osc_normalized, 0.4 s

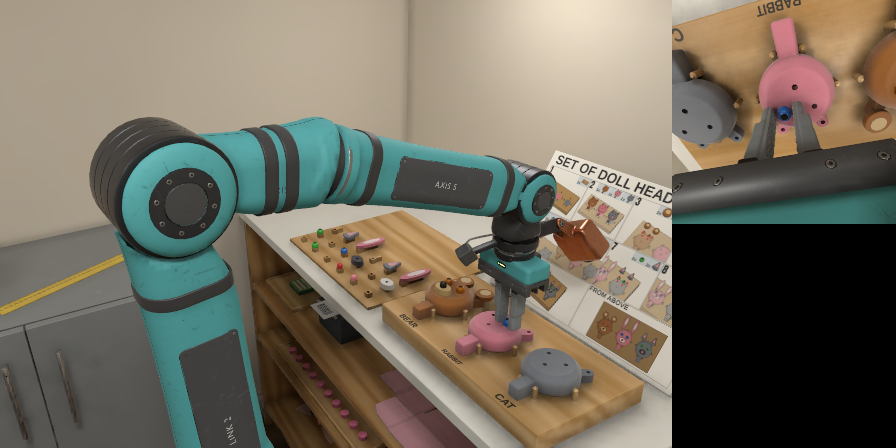R 519 125 91, 0 0 -100, -17 99 0, 21. Base. Camera -10 -617 666, 28 87 -41, 95 -32 -3

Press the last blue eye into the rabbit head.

[-0.001, -0.001, 0.078, 0.000, 0.000, 0.000, 0.63, 0.000, 0.000, 0.000]
